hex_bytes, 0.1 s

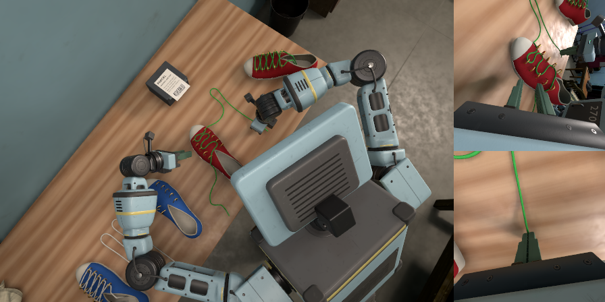R 145 1149 320, 1 100 -1, 56 0 83, 1. L -137 1084 195, 64 70 31, 77 -60 -22, 26. Base. Camera 1175, 1 98 19, 100 -1 0

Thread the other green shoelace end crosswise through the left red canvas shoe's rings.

86472C79281F83083BFFF8077F9818800800800C3B800800800
